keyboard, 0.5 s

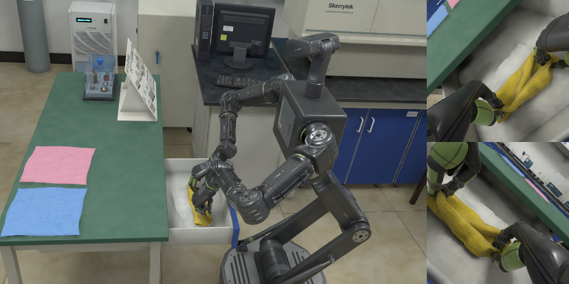R 50 1223 1484, -5 100 -2, -95 -6 -30, 9, tips 15 35 124, 23 59 125, 6 59 125, -10 40 64, -21 39 58. L 82 1190 1315, 33 94 1, 94 -33 3, 0, tips 14 -37 125, 23 -50 125, 6 -50 127, -10 -43 56, -22 -42 51. Base. Camera 1918, 5 55 84, 100 -9 0

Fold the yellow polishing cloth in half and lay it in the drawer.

L> a18 f10 s3 j3
